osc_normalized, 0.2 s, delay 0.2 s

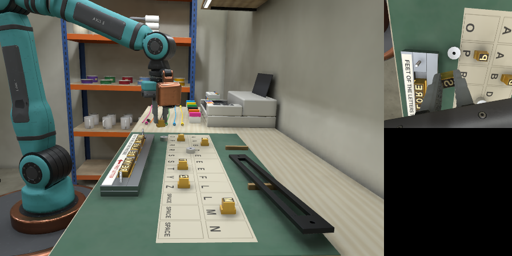R 503 -7 88, 0 1 -100, 85 53 1, 19. Camera 777 -855 263, -19 96 -22, 98 20 3

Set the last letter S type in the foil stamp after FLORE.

[-0.024, -0.014, -0.020, 0.002, 0.001, -0.017, 1.00]
